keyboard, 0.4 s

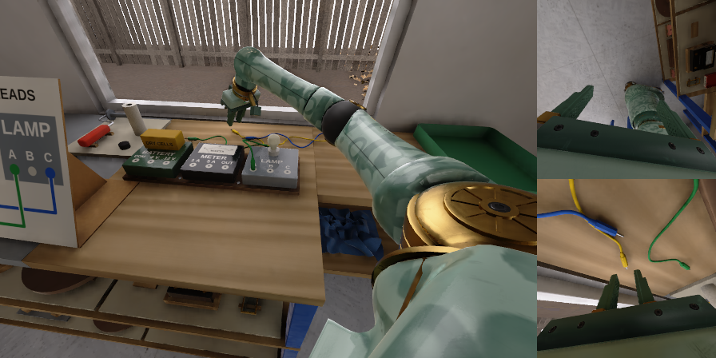R -115 313 665, -33 88 34, -72 -1 -69, 27. L -441 180 -131, 5 100 -4, 62 0 79, 110. Base. Head -52 41. Camera 365, 0 65 76, 100 0 0

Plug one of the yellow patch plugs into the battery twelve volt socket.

R> d2 f28 s2 e1
